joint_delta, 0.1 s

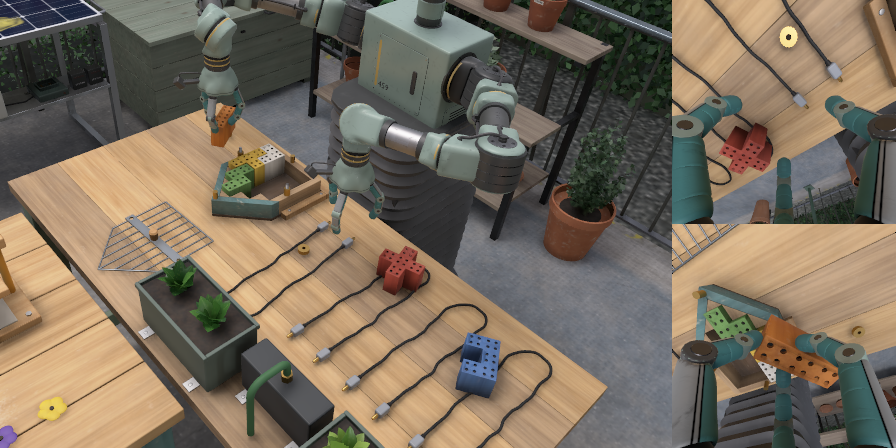R joints 106 47 -98 107 -115 111 -13, 474 -241 175, 1 0 -100, -80 -59 0, 39, tips 0 -33 146, 20 11 146, -24 13 146. L joints 102 42 -98 120 -114 102 -53, 424 173 132, 0 -1 -100, -15 -99 1, 96, tips 0 56 147, 49 -29 147, -48 -28 146. Torso joints 287. Base. Camera 1223 887 1053, -55 -51 -67, -73 68 8

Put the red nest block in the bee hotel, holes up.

R499439524612531473415485t500505499i489496495m513496496 L543646447552496498273501t500500500i501500500m499500500 B500500500
